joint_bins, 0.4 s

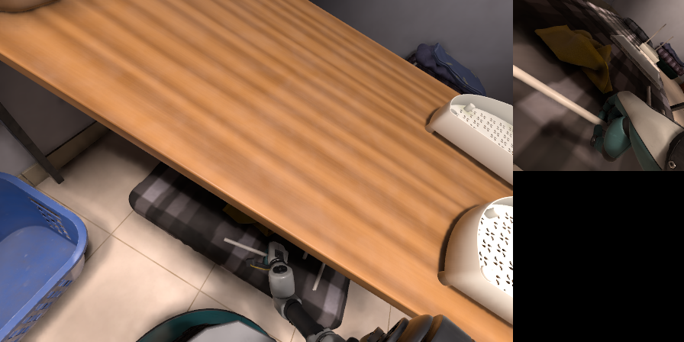R joints 4 17 54 -66 -19 123, 280 -419 113, 1 0 -100, 62 -78 0, 0, tips 17 35 105, 19 57 106, 7 44 64, -10 41 57, -21 40 53. Torso joints 13. Base. Head -36 35. Camera 298 -55 1022, 29 -49 -82, -51 -81 29

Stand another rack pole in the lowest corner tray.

124 128 138 142 124 113 0 128 128 128 128 128 128 128 128 128 128 128 128 128 128 128 128 128 128 128 128 128
